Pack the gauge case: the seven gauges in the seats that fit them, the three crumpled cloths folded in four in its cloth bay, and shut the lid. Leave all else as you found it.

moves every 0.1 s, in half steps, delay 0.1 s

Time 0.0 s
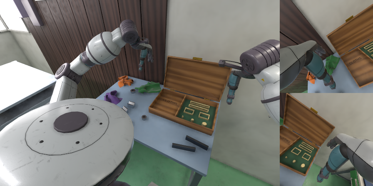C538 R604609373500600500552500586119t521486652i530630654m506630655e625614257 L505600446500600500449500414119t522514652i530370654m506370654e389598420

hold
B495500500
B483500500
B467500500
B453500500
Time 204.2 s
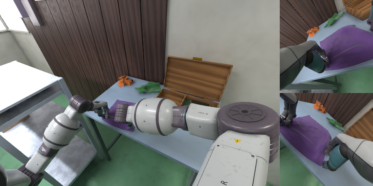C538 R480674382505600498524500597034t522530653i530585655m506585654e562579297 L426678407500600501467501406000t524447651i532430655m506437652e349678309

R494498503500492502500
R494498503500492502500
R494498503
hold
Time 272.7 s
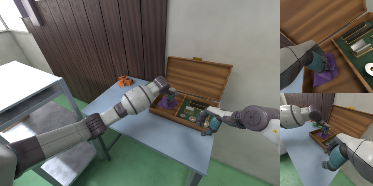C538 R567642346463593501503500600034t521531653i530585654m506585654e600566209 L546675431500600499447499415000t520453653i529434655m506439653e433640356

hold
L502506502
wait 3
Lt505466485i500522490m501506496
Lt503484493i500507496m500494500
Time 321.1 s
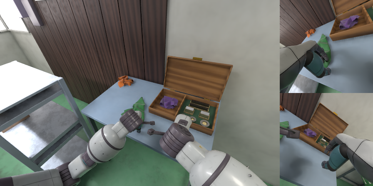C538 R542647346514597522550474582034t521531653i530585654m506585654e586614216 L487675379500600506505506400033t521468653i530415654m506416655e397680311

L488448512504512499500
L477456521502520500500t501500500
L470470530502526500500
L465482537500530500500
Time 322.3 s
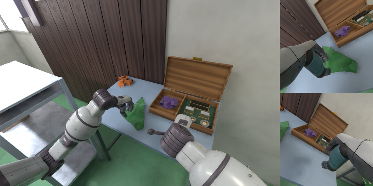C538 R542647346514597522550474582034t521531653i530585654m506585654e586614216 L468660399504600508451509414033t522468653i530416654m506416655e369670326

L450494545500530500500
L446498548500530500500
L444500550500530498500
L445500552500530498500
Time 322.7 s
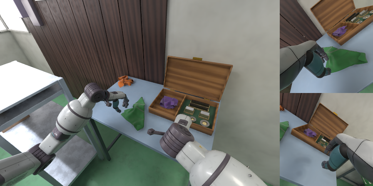C538 R542647346514597522550474582034t521531653i530585654m506585654e586614216 L458659409505600507433509426033t522468653i530416654m506416655e357664330

L446500550500530498500
L455498543500524498500
L468500531500518500500
L482500515
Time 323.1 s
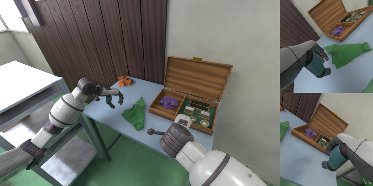C538 R541647346514597522550474582034t521531653i530585654m506585654e586614216 L449659418507600506421509440033t522468653i530416654m506416655e349658333

L493500505
hold
hold
R499500506500498500500 L502502498500494498500t500498500i500502500m500502499
R498500512500494500500 L504504497500486498500t500496499
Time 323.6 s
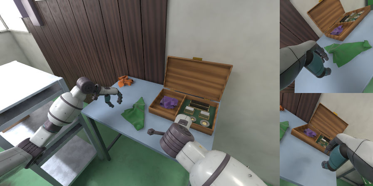C538 R542647346514597522550474582034t521531653i530585654m506585654e586614216 L448659418507600506420509440032t522468653i530416654m506416655e349658333

R497500521500490500500 L507506495498476498500t500499500i500501500
R497500525500488500500 L509506495498470498500t500499500
R498500529500488500500 L509508493500468498500t500495499i500503499m500502500
R498500529500488500500 L509508493500466500500t499500500i499500500m500499500
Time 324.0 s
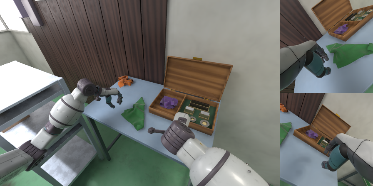C538 R541647350513597522545474585034t521531653i530585654m506585654e586614218 L449660417508600506430509429029t522466653i530417654m506417654e351661331

R496498529502488502500 L507508493500466500500t500496499i500503500m500501500
R498500529502488502500 L509508493500466498500t500503501i500499501m500499501
R498500529500488500500 L507510493500466498500
R496500529500488500500 L509508493500468498500
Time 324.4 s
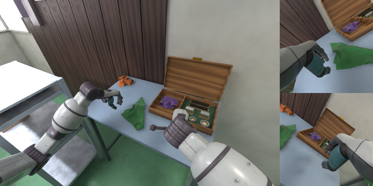C538 R540647356510597524538474589034t521531653i530585654m506585654e586614220 L450661416507599507449510414025t522464652i530419654m506418654e355665327

R494500529502488500500 L509506493498468500500t500501500
R496500527502488500500 L509508493498466500500
R496500527502486500500e502490512 L509508493500466500500
R494500527502486502500 L509508493500466500500
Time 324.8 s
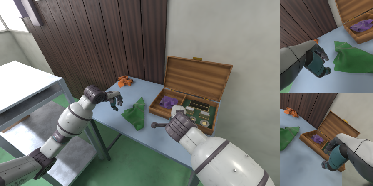C538 R539647362509597525529474592034t521531653i530585654m506585654e585613224 L452663414507599508474510404028t521466653i530418655m506417655e364671324

R492498527502486502500 L509506493500466500500
R489500526502486500500 L509506495500468500500
R491500525502488500500 L511510492498468498500
R491500525502488502500 L509510493498466498500
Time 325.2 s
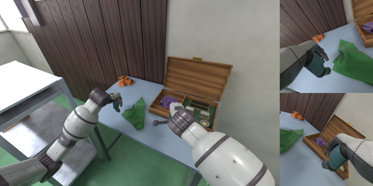C538 R537647367506596526521473594034t521531653i530585654m506585654e585612227 L454664413506599509495510401028t521466653i530418655m506417655e371673323

R492500527502486502500 L511512492498466500500
R490500528504486499500 L511514492498466500500
R489500526504486499500 L511516492496468499500
R489500526502486500500 L509516495496468499500
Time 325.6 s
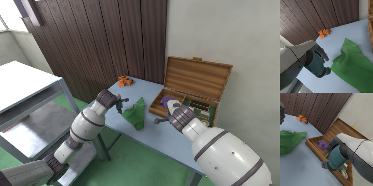C538 R535648373503596528512472595034t521531653i530585654m506585654e584612230 L456667412506599509519508402028t521466653i530418655m506417655e380675320

R489500526502486502500 L509514495498466500500
R490500528502486502500 L511516492498466500500
R489500526504486499500 L511516492498466498500e542500496
R489498526504488499500 L509516493496468499500
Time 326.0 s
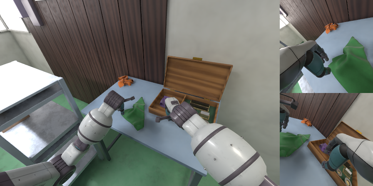C538 R533648378500596529502471596034t521531653i530585654m506585654e583612233 L458670410505599509542506409028t521466653i530418655m506417655e390676318

R491500521502490500500 L507512495498474500500
R494500515500492502500 L506508497498482500500
R497500506 L504504497498490500500
R500500502
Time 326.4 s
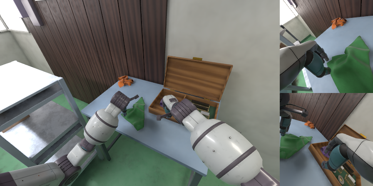C538 R531648383498595530494470595034t521531653i530585654m506585654e582611237 L459672409505600508559504419028t521466653i530418655m506417655e397676318

Re502494500
hold
hold
L502506500
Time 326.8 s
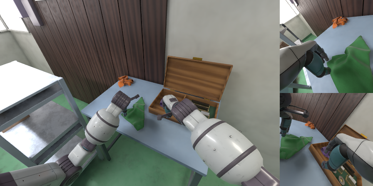C538 R531647383498595531494469595034t521531653i530585654m506585654e583610237 L459672409505600508560503420028t521466653i530418655m506417655e397676318

L502510502498500502500
L504516501495500505500
L504516501493500505500
L504516501494500503500
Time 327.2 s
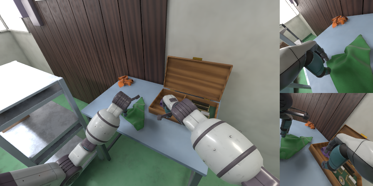C538 R531647383498595531494469595034t521531653i530585654m506585654e583610237 L460674409503600506560503420028t521466653i530418655m506417655e398676318

L502512502496500501500
hold
hold
hold
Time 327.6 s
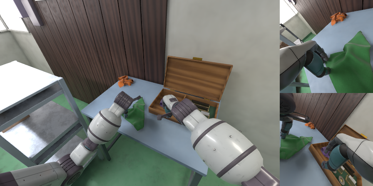C538 R531648383498595531495469595034t521531653i530585654m506585654e583610237 L460677409502600503560501420028t521466653i530418655m506417655e399676318

L500502500
L500504500
L500506500
L500506500
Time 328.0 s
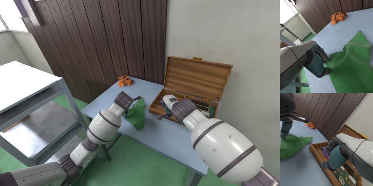C538 R531647383498595531495469595034t521531653i530585654m506585654e583610237 L460677409502600503560501420028t521466653i530418655m506417655e399676318

L500506500
L500508500m500500499
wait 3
Lt500497500i500504499m500503500
Lt500496500i500506500m500504500
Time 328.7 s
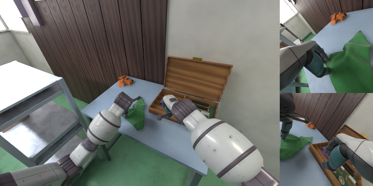C538 R531647383498595531495469595034t521531653i530585654m506585654e583610237 L460678409502600503560501420028t521466653i530418655m506417654e399676317

L500506500
L500506500500500502500t500496500i500504500m500504500
Lt500496500i500505500m500504500
Lt500496500i500505500m500504500
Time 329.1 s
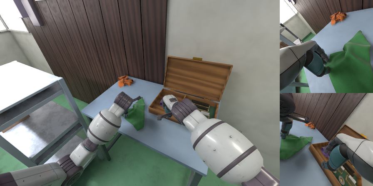C538 R531647383498595531495469595034t521531653i530585654m506585654e583610237 L460678409502600503560501420020t521463653i530424655m506422654e399676317

Lt500496500i500505500m500504500
Lt500496500i500506500m500504500
Lt500496500i500506500m500504500
Lt500496500i500506499m500504500
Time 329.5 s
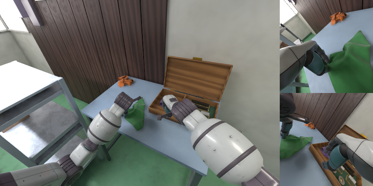C538 R531647383498595531494469595034t521531653i530585654m506585654e583610237 L460678409501600503560501420010t521459653i530429655m506427654e399676318

Lt500496500i500507499m500504500
Lt500496500m500504500
Lt500495500i500505500m500504500
Lt500495500m500504500
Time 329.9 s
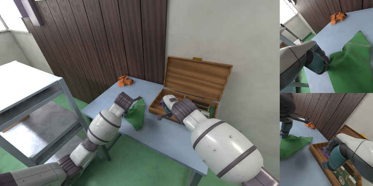C538 R531647383498595531495469595034t521531653i530585654m506585654e583610237 L460678409501600503560501420001t521455653i530435655m506432654e399676318

Lt500499500m500505500
L498506502t500500499m500505500
Lt501491498i499507498m500501499
Lt502478493i499515494m500504497
